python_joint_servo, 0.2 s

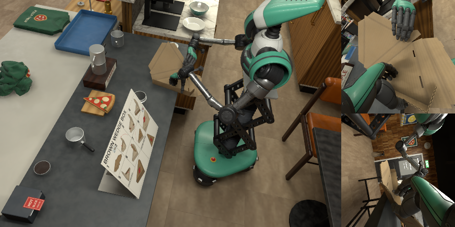R joints 3 33 -7 101 105 -73 -123, 417 -127 918, 50 59 -63, -45 80 40, 27, tips 15 26 124, 21 67 125, 4 68 125, -12 68 122, -27 70 110. L joints 27 19 -32 104 41 -87 -21, 439 50 903, -7 14 -99, -48 86 16, 73, tips 13 -2 124, 17 -93 124, 4 -87 125, -12 -85 122, -28 -87 109. Torso joints 330. Base. Camera 482 1262 2096, -1 -64 -77, -99 -11 10
right.servo_j([0.046, 0.571, -0.122, 1.755, 1.829, -1.268, -2.152])
right.gripper.move(0.027)
right.move_thumb(0.015, 0.026, 0.124)
right.move_index(0.021, 0.067, 0.125)
right.move_middle(0.004, 0.068, 0.125)
right.move_ring(-0.012, 0.068, 0.122)
right.move_little(-0.027, 0.070, 0.110)
left.servo_j([0.473, 0.325, -0.560, 1.810, 0.712, -1.522, -0.365])
left.gripper.move(0.073)
left.move_thumb(0.013, -0.002, 0.124)
left.move_index(0.017, -0.093, 0.124)
left.move_middle(0.004, -0.087, 0.125)
left.move_ring(-0.012, -0.085, 0.122)
left.move_little(-0.028, -0.087, 0.109)
torso.move(0.330)
base.move(0.000, 0.000, 0.000)

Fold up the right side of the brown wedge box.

right.servo_j([0.078, 0.606, -0.200, 1.839, 1.669, -1.207, -2.069])
right.move_index(0.021, 0.068, 0.125)
right.move_ring(-0.013, 0.068, 0.122)
left.servo_j([0.483, 0.316, -0.591, 1.772, 0.694, -1.544, -0.363])
left.gripper.move(0.058)
left.move_thumb(0.015, -0.007, 0.124)
left.move_index(0.021, -0.090, 0.125)
